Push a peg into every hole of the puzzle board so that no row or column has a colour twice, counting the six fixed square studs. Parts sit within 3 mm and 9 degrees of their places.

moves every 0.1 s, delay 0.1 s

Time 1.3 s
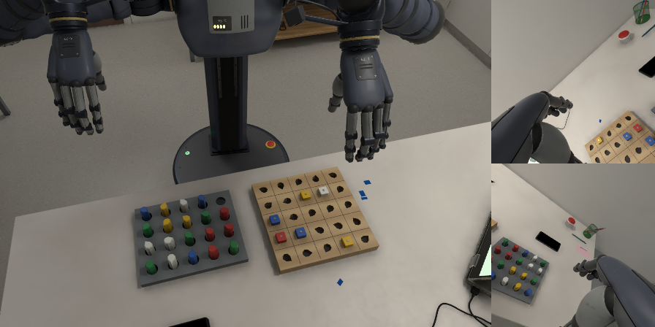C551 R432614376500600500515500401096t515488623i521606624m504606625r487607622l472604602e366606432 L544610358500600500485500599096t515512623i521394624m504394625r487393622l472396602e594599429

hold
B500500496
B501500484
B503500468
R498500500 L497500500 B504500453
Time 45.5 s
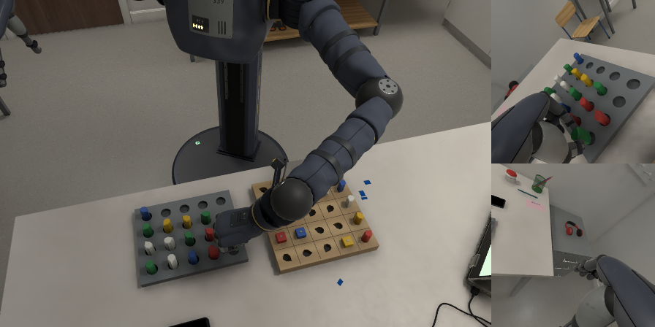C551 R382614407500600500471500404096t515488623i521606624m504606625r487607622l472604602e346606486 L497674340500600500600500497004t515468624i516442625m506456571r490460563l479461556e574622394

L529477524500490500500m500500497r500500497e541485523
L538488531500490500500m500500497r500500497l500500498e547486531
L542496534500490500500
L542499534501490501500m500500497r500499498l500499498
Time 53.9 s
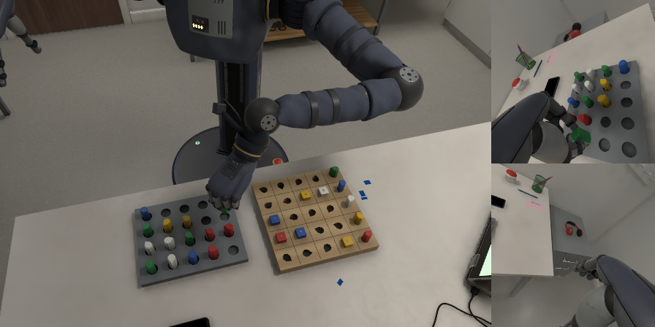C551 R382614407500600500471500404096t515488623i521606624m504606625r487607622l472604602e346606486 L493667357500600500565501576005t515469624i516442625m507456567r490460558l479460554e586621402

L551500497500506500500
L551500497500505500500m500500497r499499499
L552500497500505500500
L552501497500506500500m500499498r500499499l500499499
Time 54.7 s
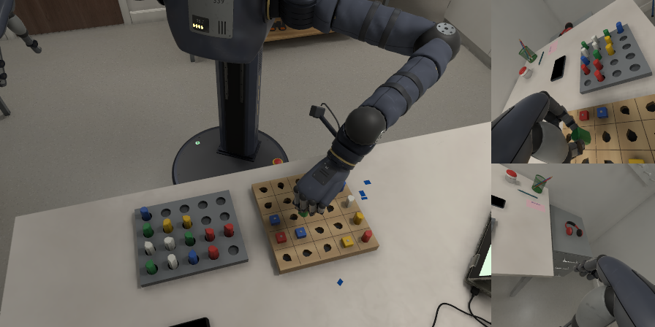C551 R382614407500600500471500404096t515488623i521606624m504606625r487607622l472604602e346606486 L541667355499600500578501563005t515469624i516442625m507455562r490458556l478458551e611611432

L542510498500505500500
L531517498501506499500
L517519499501505499500
L505517499500503500500
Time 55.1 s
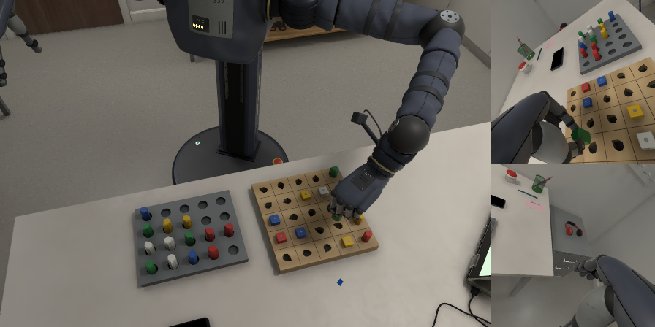C551 R382614407500600500471500404096t515488623i521606624m504606625r487607622l472604602e346606486 L556671354499600500582500557005t515469624i516442625m507455562r490457556l478458551e612610435

L500510500
hold
hold
hold
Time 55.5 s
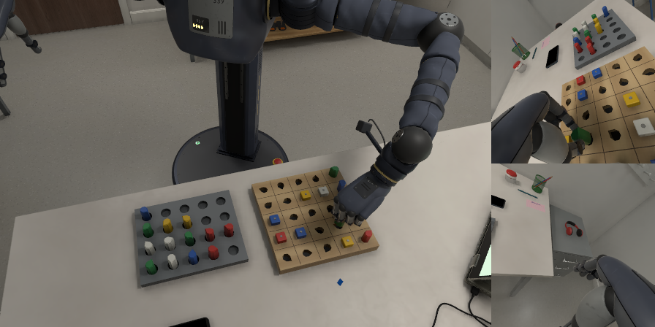C551 R382614407500600500471500404096t515488623i521606624m504606625r487607622l472604602e346606486 L558676354499600500584501555005t515469624i516442625m507455562r490457556l478458551e612611435

L500501500500499499500
L500502499500498499500
L499503500
L500504500
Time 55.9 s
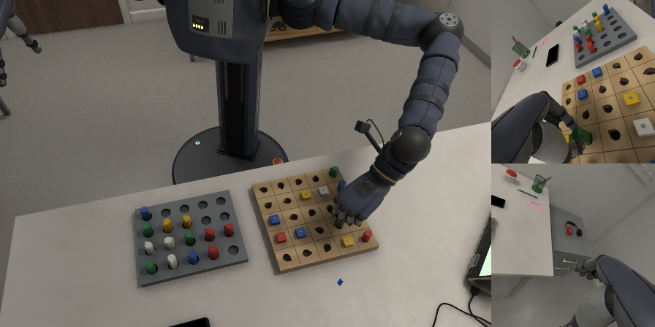C551 R382614407500600500471500404096t515488623i521606624m504606625r487607622l472604602e346606486 L558677354500600500583500556005t515469624i516442625m507455562r490457556l478458551e612611434

L500505500
L500504500
L500502500
hold
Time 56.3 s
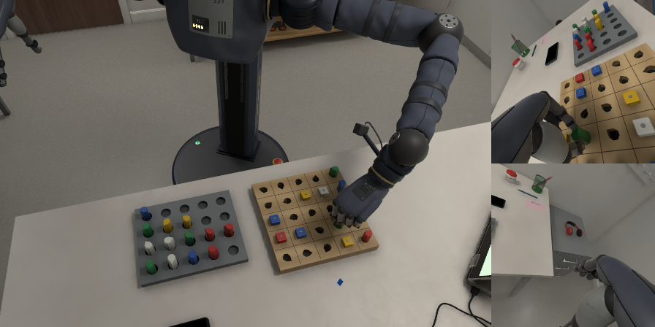C551 R382614407500600500471500404096t515488623i521606624m504606625r487607622l472604602e346606486 L558679354500600500583500556005t515469624i516442625m507455562r490457556l478458551e612611434

hold
L500503500
L500506500
L500507500
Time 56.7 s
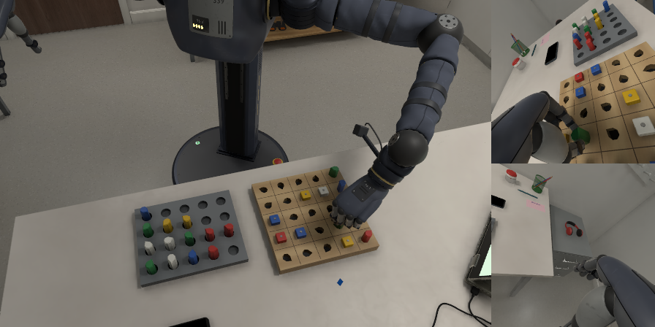C551 R382614407500600500471500404096t515488623i521606624m504606625r487607622l472604602e346606486 L558680354500600500583500556005t515469624i516442625m507455562r490457556l478458551e612611434

L500505500
L500503501
hold
hold
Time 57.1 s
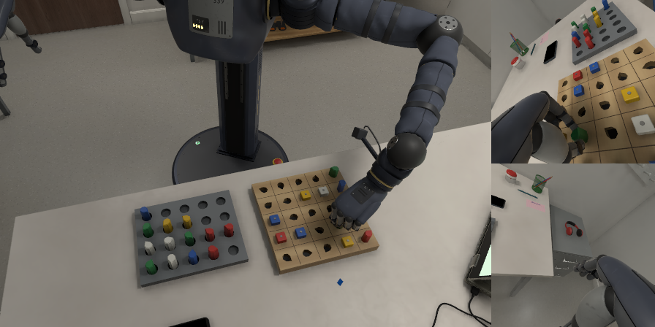C551 R382614407500600500471500404096t515488623i521606624m504606625r487607622l472604602e346606486 L558681354500600500583500556005t515469624i516442625m507455562r490457556l478458551e612612434

hold
L500500500t501493498i501507498
L500499500t500501500i500501500
Lt500502500i500499500
L500496500t500503500i500497500
L499487500499499500500t500503500i499496500
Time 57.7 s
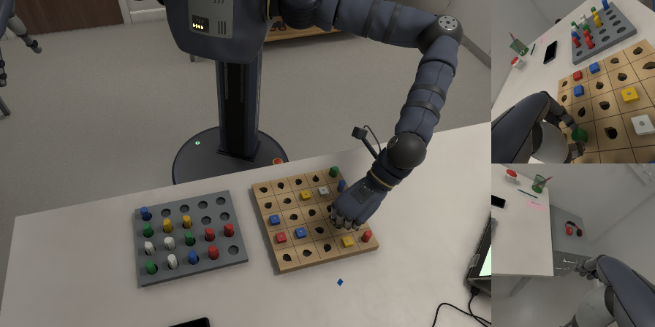C551 R382614407500600500471500404096t515488623i521606624m504606625r487607622l472604602e346606486 L558681354500600500583500556008t515471624i516440626m507455562r490457556l478458551e612612434

L495479500t500507500i499490500m500500502r500501502l500501501
L482478499500498500500t500505500i499491500m500503504r500501504l501503503
L467483498500497500500m500501506l500501504
L456491497500497500500m499502508r500501506l500501503
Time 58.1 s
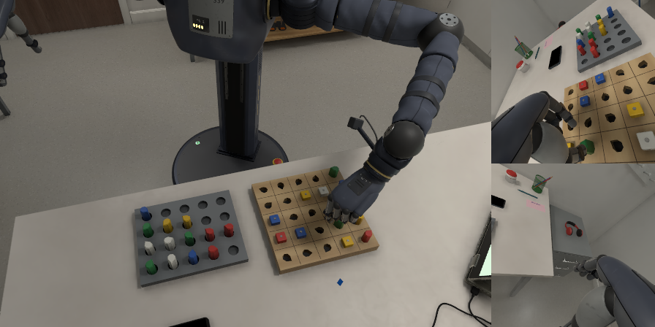C551 R382614407500600500471500404096t515488623i521606624m504606625r487607622l472604602e346606486 L550672353500600499581500559018t515477624i515430626m507457566r490458560l478460554e611611433

L450497496500497500500m499500506l500499504e488507475
L448499496500497500500m500500502r500501505l501501504
L448499497500497500500m500500502r500500502l501501504
L448501498500497500500m500500502r500500502
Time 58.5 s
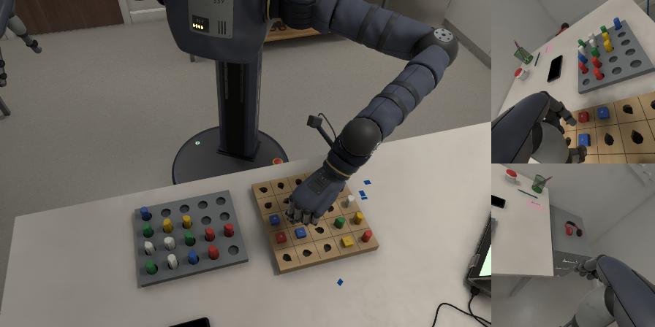C551 R382614407500600500471500404096t515488623i521606624m504606625r487607622l472604602e346606486 L528671352500600500578500562019t514477624i515429626m506457571r490460565l479461559e604615421

L448500497500497501500
L448500497500497501500m500499502
L450502497500497500500
L455505497500497500500e470507473
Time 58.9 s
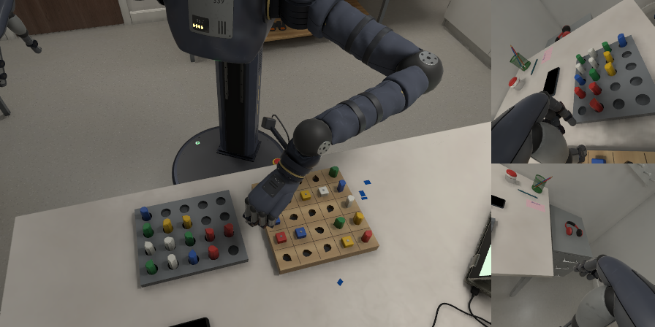C551 R382614407500600500471500404096t515488623i521606624m504606625r487607622l472604602e346606486 L505672350500600500575500566019t514477624i515429626m506457574r490460566l479461560e592621407

L462508497499497500500
L474512499499498500500
L486515500500499500500
L495509500
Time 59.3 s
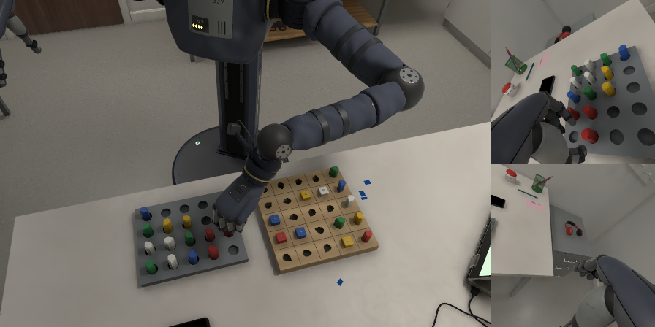C551 R382614407500600500471500404096t515488623i521606624m504606625r487607622l472604602e346606486 L493677349500600500573500568019t515477624i515429626m506457574r490460566l479461560e583624400

hold
hold
L500506500500499500500t500496500i500506499
L500511500i500507499
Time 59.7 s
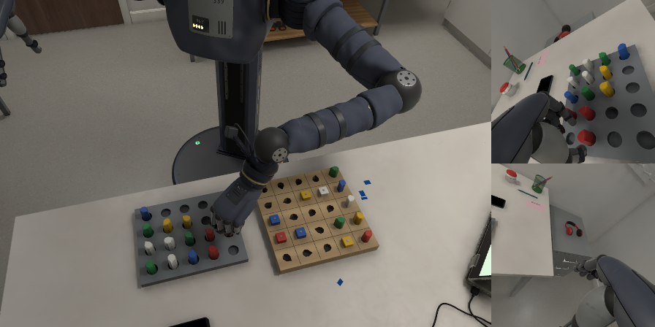C551 R382614407500600500471500404096t515488623i521606624m504606625r487607622l472604602e346606486 L493678349500600500573500568019t515477624i515429626m506457574r490460566l479461560e583624400

L500512500500499501500t500496500
L501509500t500496500i500504500
L501505500t500496500i500504500
Lt500496500
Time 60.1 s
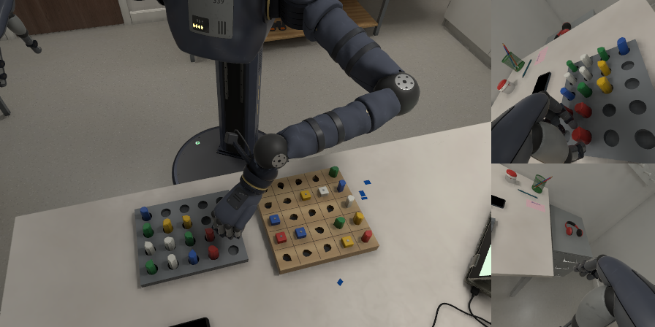C551 R382614407500600500471500404096t515488623i521606624m504606625r487607622l472604602e346606486 L493682349499600500572501569010t515472624i515436625m506457574r490460566l479461560e583626401

Lt500496500i500504500
Lt500496500i500504500
Lt500501500i500501500
L500498500t501495498i501505498m500500499r500500499l500500499
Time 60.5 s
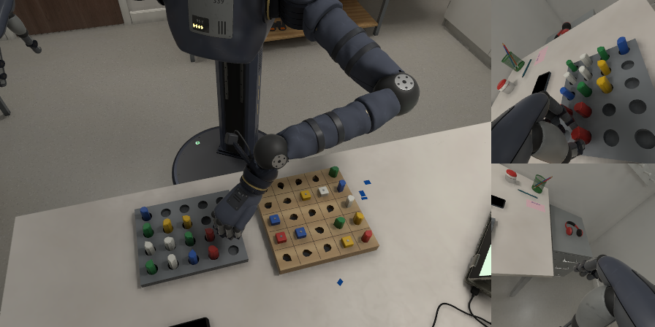C551 R382614407500600500471500404096t515488623i521606624m504606625r487607622l472604602e346606486 L493682349499600500572501569006t515469625i515439626m506457574r490460566l479461560e583626401

L500491500500497500500t501489497i501509497m500500497r500500497l500500498
L501482500500493500500t502485496i502512496l501500497
L505473502500488500500i502512496m500500497r500500497
L512469504500484499500t501487496i502513495m500500497r500500497l501499497
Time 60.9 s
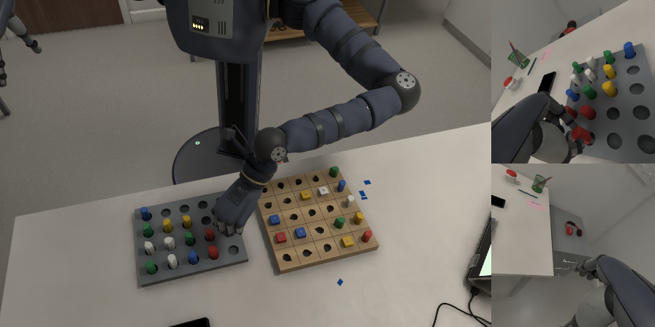C551 R382614407500600500471500404096t515488623i521606624m504606625r487607622l472604602e346606486 L494675350499600500565501576004t515467624i516440625m507456571r491460563l479461557e584624401

L524475507500482499500m500500497
L534483509500482500500m500500497r500500497l500500498
L540491510500482500500i502513496m500500497r499500497l500500498
L543497511501482500500e525490523
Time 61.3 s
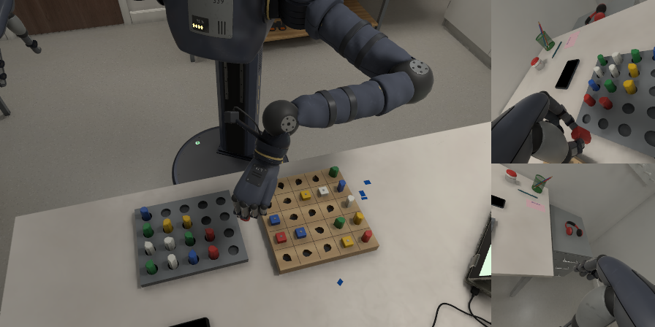C551 R382614407500600500471500404096t515488623i521606624m504606625r487607622l472604602e346606486 L505667352500600499545501589004t515467624i516440625m507456568r491460560l479461554e590621405

L543500512501482500500m500500497r500499497l500499498e525489525
L543500512500482500500
L543500512500482499500m500500497r500499498
L543500511501482499500m500499498r499499499l500499499
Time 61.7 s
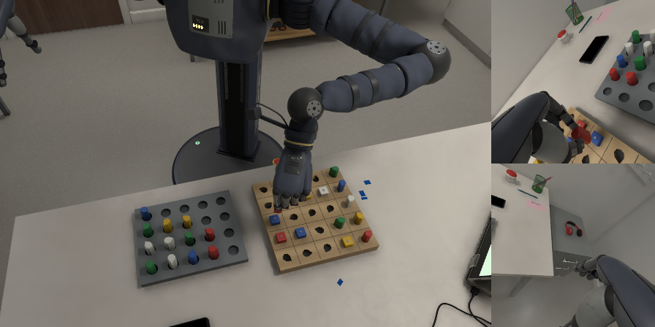C551 R382614407500600500471500404096t515488623i521606624m504606625r487607622l472604602e346606486 L526667358499600499515501599004t515467624i516440625m507456564r490459557l479460552e603616419

L543501511501483500500
L543501511500483500500
L542503511500482500500r500498499l500499499
L539506511500482500500
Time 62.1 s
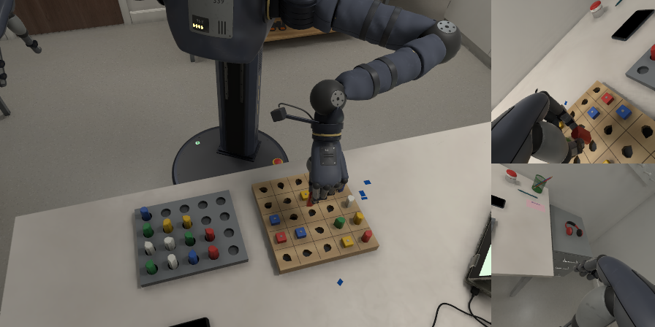C551 R382614407500600500471500404096t515488623i521606624m504606625r487607622l472604602e346606486 L545668363499600499488501599004t515467624i516440625m507455563r490458556l478459551e611611432

L531512509501482499500
L521517505501483499500
L510517502500486500500
L503514501500491500500
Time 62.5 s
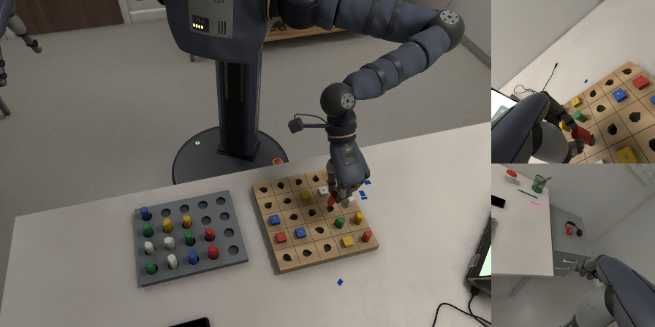C551 R382614407500600500471500404096t515488623i521606624m504606625r487607622l472604602e346606486 L555673366499600500466500594004t515467624i516440625m507455563r490456556l478458550e612610436

L500508501500496499500
hold
L500500500
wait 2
L499501500498499500500
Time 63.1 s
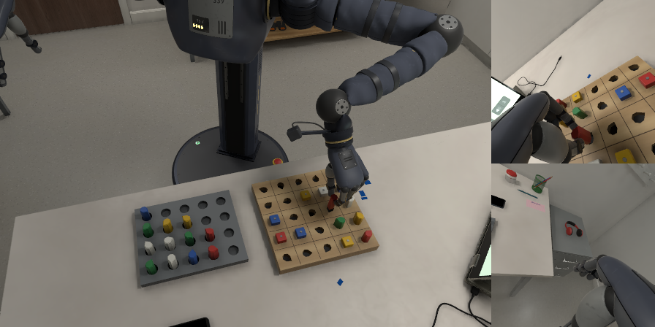C551 R382614407500600500471500404096t515488623i521606624m504606625r487607622l472604602e346606486 L555676366500600499461501592004t515467624i516440625m507455563r490456556l478458550e612611434

L499503500497498499500
L499504500498499499500
L500504500
L500505500
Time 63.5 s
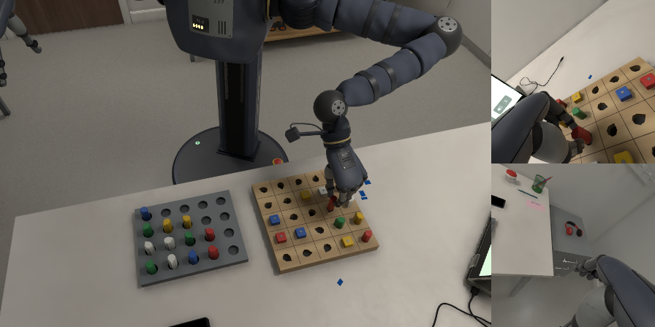C551 R382614407500600500471500404096t515488623i521606624m504606625r487607622l472604602e346606486 L555677366501600496459504591004t515467624i516440625m507455563r490456556l478458550e611612433

L500504500
L500502501
L500501501
hold
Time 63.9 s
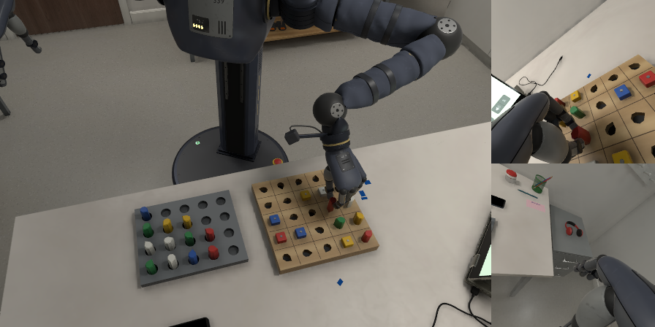C551 R382614407500600500471500404096t515488623i521606624m504606625r487607622l472604602e346606486 L555679366501600496459504591004t515467624i516440625m507455563r490456556l478458550e611612433

hold
L500503500
L500506500
L500506500
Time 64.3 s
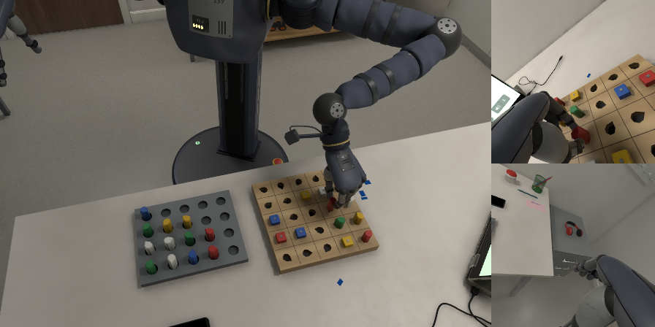C551 R382614407500600500471500404096t515488623i521606624m504606625r487607622l472604602e346606486 L555680366501600496459504591004t515467624i516440625m507455563r490456556l478458550e611613433

L500505500
hold
hold
L500500500t502490497i502510496
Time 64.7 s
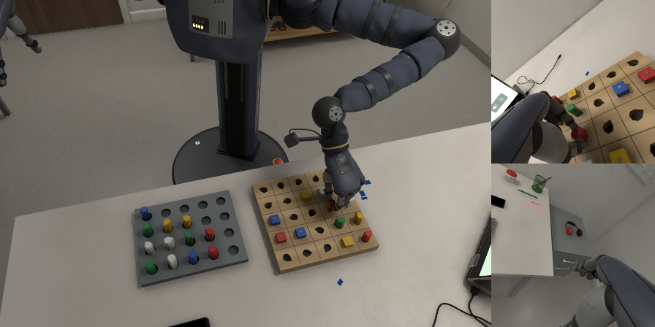C551 R382614407500600500471500404096t515488623i521606624m504606625r487607622l472604602e346606486 L555681366501600496460504591004t515467624i516440625m507455563r490456556l478458550e611613432

L500499500t500497499i500504499
Lt500501500i500499500
L500496499t500502500i500498500
L499487499502503501500t500503500i500497500
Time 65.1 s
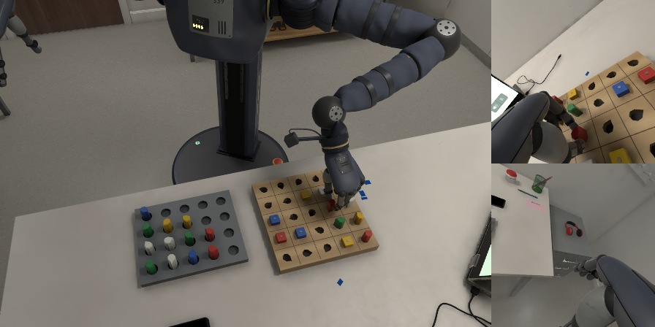C551 R382614407500600500471500404096t515488623i521606624m504606625r487607622l472604602e346606486 L555681366501600497459504591006t515469624i515439625m507455563r490456556l478458550e611613432

L495478498503507501500t500504500i500496500
L483478493503512500500t500507500i499492500m500502503r500502504l500502504
L470483487501516500500m500503505r500501503l500501503
L459491482500518500500m499501509r500502506l501502505
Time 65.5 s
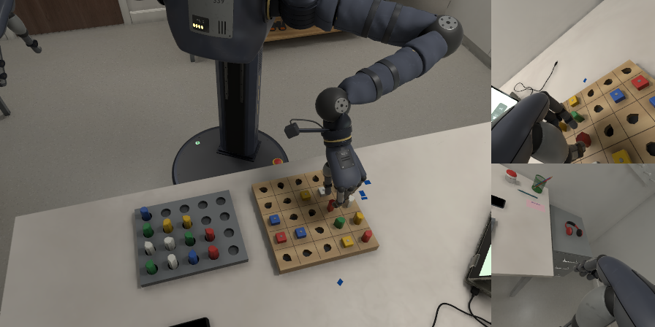C551 R382614407500600500471500404096t515488623i521606624m504606625r487607622l472604602e346606486 L550673364500600500472500596015t515474624i515432625m507457565r490458558l478459552e610613430

L454498480500518500500i500498500r500501503l501501502e482511468
L452500480500518500500m500500503l500500502
L452499480500518500500m500500502r500500502l500500502
L451500480500519501500m500499502r500500503
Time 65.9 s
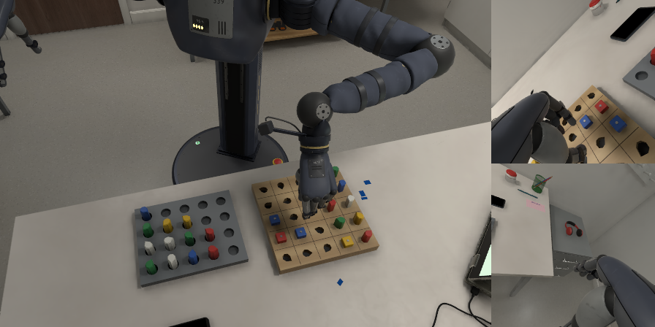C551 R382614407500600500471500404096t515488623i521606624m504606625r487607622l472604602e346606486 L532671356501600500496500600018t515477624i515429625m506457572r490459561l478460555e603617419

L452500480499519501500m500499502r500500502
L452500481499518501500r500500502l501500502
L452500480500518500500e469505473
L452500480500518500500e467502474
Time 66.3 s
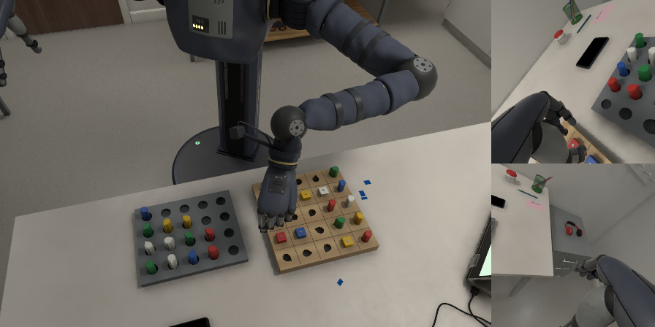C551 R382614407500600500471500404096t515488623i521606624m504606625r487607622l472604602e346606486 L511671348500600500524500597019t515477624i515429625m506457574r490459564l478460558e591622406

L452499480499518501500r500501501
L452500480499518501500
L454502481500518500500
L458505483500518500500l500501501
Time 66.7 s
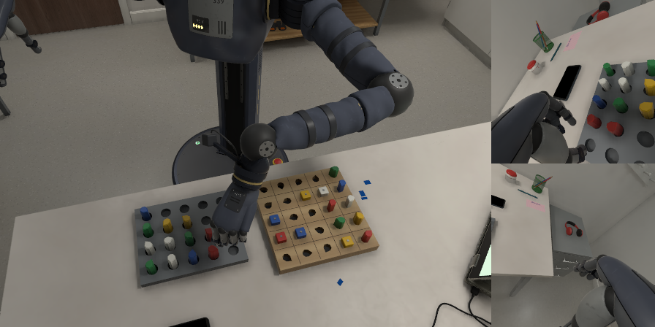C551 R382614407500600500471500404096t515488623i521606624m504606625r487607622l472604602e346606486 L487671337500600500553500585019t515477624i515429625m506457574r490460566l479460559e571623393

L464508485499517501500
L477512490499513501500
L488514495500509501500
L496510498
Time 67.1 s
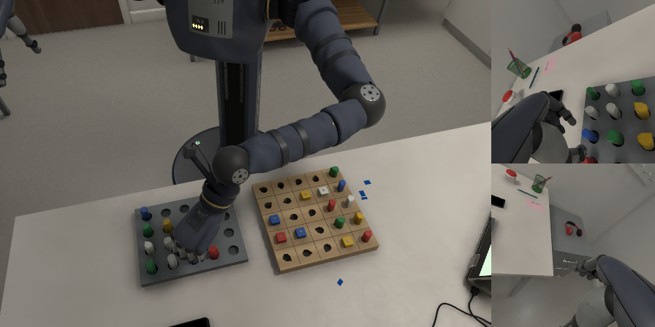C551 R382614407500600500471500404096t515488623i521606624m504606625r487607622l472604602e346606486 L474676332500600500571500571019t515477624i515429625m506457574r490460566l479461560e560626389

L500504499499501500500
hold
hold
L500506501500502500500t500497500i500504500
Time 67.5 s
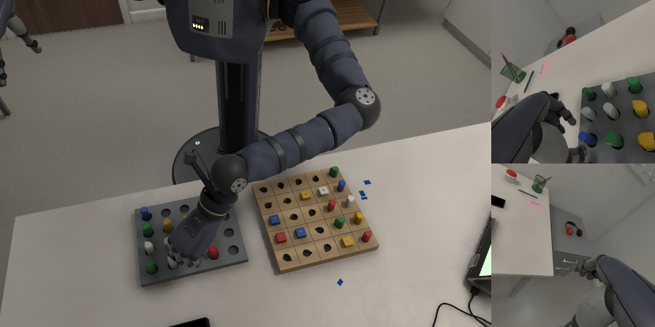C551 R382614407500600500471500404096t515488623i521606624m504606625r487607622l472604602e346606486 L473677331500600500572500569019t515477624i515429625m506457574r490460566l479461560e560626389

L500512502501503500500t500496500i500505500
L500512501501502500500t500496500i500505500
L500509500t500497500i500505500
L500505500t500497500i500505500
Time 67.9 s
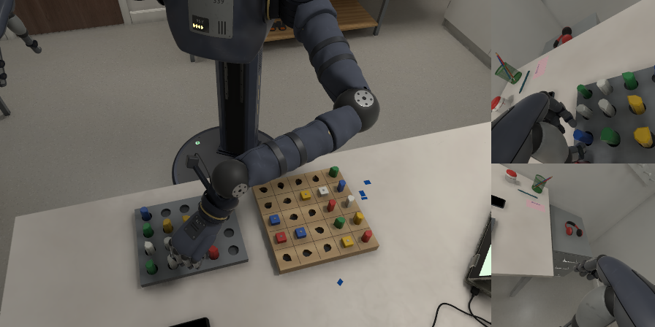C551 R382614407500600500471500404096t515488623i521606624m504606625r487607622l472604602e346606486 L473681332500600501574500567013t515473624i515433625m506457574r490460566l479461560e560628389

L500502501t500497500i500505500
Lt500496500i500505500
L500500500i500505500
Lt500496500i501506500
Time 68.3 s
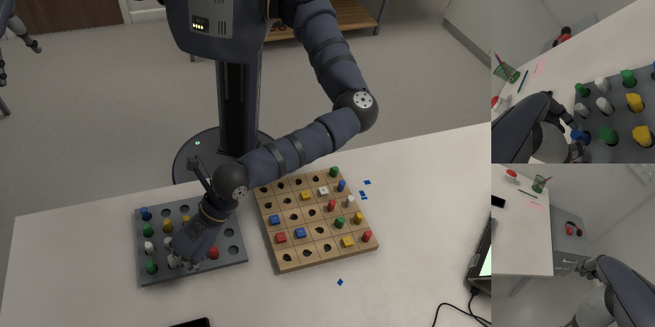C551 R382614407500600500471500404096t515488623i521606624m504606625r487607622l472604602e346606486 L473683332500600500574500567006t515469624i515439626m506457574r490460566l479461560e559629389

L500497500t501497499i501504498
L500488500t501492497i502509496m500500498r500499498l500499498e503491499
L502477501t501486496i502513495m500500497r500500497l501500497
L509469506500501500500t501486496m500500497r500500497l501499497
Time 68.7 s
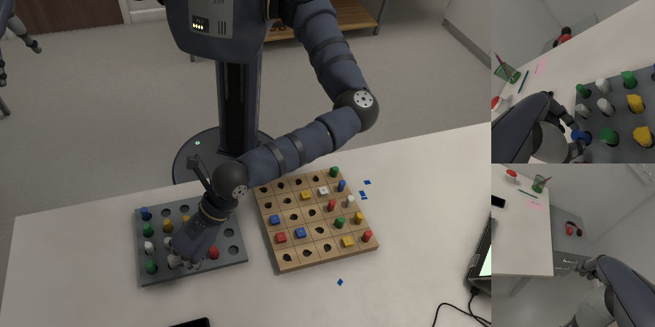C551 R382614407500600500471500404096t515488623i521606624m504606625r487607622l472604602e346606486 L473679332500600500574500567005t515469624i516441625m506457573r490459565l478461559e560626389

L517467514m500500497r500500497l501499497
L529476522500502500500i502513495m500500497r500500497
L538488528t502487496m500500497r500500497l500500498
L543496531m500500497r500500497l500500498
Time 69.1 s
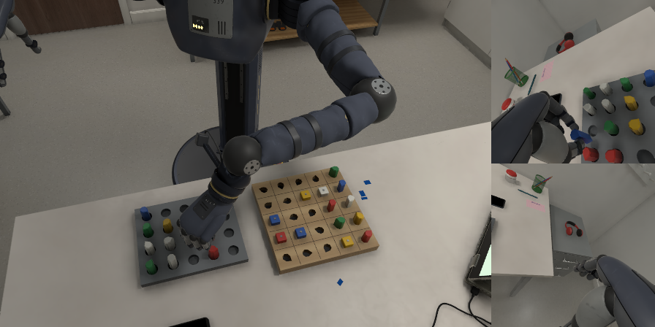C551 R382614407500600500471500404096t515488623i521606624m504606625r487607622l472604602e346606486 L483668339500600500576500565004t515468624i516441625m506456569r490460561l479460555e574622394

L543499532501501500500
L543500532m500500497r500499497l500499498e544490531
L543500532500502500500
L543500533m500500497l500499498
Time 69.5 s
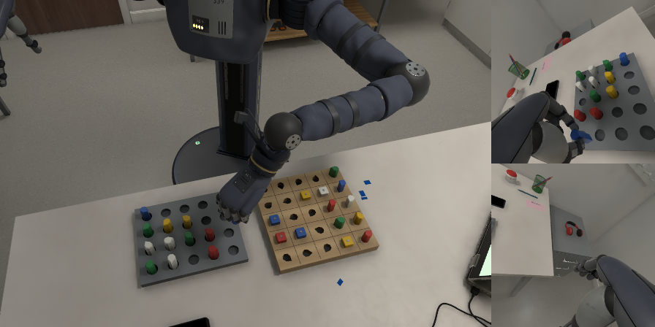C551 R382614407500600500471500404096t515488623i521606624m504606625r487607622l472604602e346606486 L501667353500600500576500565004t515468624i516441625m507456566r490459558l479459553e593618408

L543501533501501500500
L543501532501501500500m500499498r500499499l500499499
L543501532501502500500
L543500532
